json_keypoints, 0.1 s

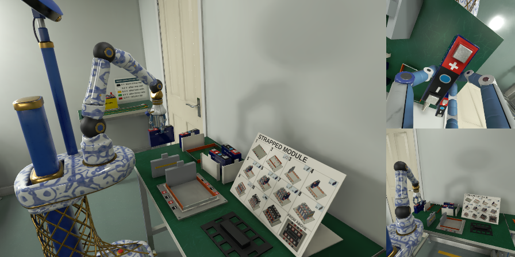R 417 138 193, -1 0 -100, -2 100 0, 33, tips 0 -36 147, 13 13 143, -13 13 143. Base. Camera 33 -1170 665, 39 86 -34, 90 -43 -6
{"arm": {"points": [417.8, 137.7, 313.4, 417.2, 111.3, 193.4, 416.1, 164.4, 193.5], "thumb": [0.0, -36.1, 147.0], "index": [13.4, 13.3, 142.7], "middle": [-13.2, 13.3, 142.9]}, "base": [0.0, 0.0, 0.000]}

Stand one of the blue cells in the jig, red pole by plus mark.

{"arm": {"points": [414.3, 83.1, 332.1, 413.8, 63.4, 212.3, 413.1, 100.1, 211.9], "thumb": [0.0, 0.3, 130.3], "index": [-7.7, -4.6, 125.7], "middle": [7.8, -4.6, 124.9]}, "base": [-0.1, -0.1, 0.000]}
